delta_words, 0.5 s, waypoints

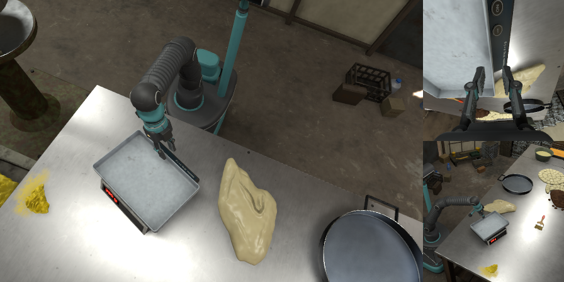R -44 856 384, 24 94 -24, 69 0 72, 30. Camera 1014, 11 89 45, 99 -12 0

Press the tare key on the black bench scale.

R right 22 up 2 away 55 tipnear 4 cw 22 tipleft 8 close 30
